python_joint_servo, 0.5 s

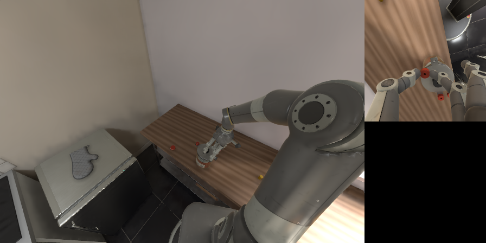R joints 27 17 32 122 -27 51 -131, 493 15 223, 0 0 -100, -65 76 -1, 20, tips 0 -24 176, 30 95 176, 0 20 178, -30 94 176. Torso joints 899. Base. Camera 21 171 882, 71 13 -69, 18 -98 0
arm.servo_j([0.464, 0.293, 0.558, 2.137, -0.463, 0.891, -2.278])
arm.gripper.move(0.020)
arm.move_thumb(0.000, -0.024, 0.176)
arm.move_index(0.030, 0.095, 0.176)
arm.move_middle(0.000, 0.020, 0.178)
arm.move_ring(-0.030, 0.094, 0.176)
torso.move(0.899)
base.move(0.000, 0.000, 0.000)

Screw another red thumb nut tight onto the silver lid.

arm.servo_j([0.512, 0.240, 0.634, 2.224, -0.436, 0.856, -2.531])
arm.gripper.move(0.005)
arm.move_thumb(0.000, -0.013, 0.172)
arm.move_middle(0.000, 0.003, 0.172)
